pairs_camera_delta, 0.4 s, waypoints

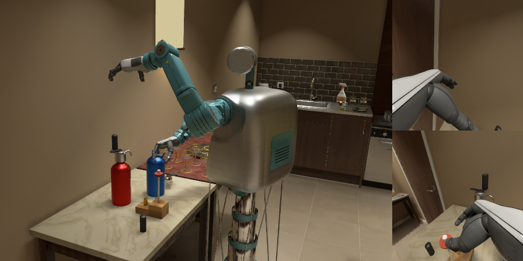R -164 137 1627, -14 81 -57, -99 -7 14, 22, tips 15 21 125, 15 72 126, 6 44 74. L -265 -204 1355, -32 43 85, 94 5 33, 96, tips 15 12 123, 21 -106 124, 4 -106 125. Base. Camera 1668, 3 -97 -25

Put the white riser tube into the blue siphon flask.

R: position x=-8 y=+45 z=-22 rotation rx=-0.4 ry=-0.1 rz=+0.3 grip=+1 thumb thumb_x=+0 thumb_y=+0 thumb_z=+0 index index_x=+0 index_y=+0 index_z=+0 middle middle_x=+0 middle_y=+0 middle_z=+0 | L: position x=+0 y=+0 z=+0 | base forward=+0 left=+0 turn_left=+0.0
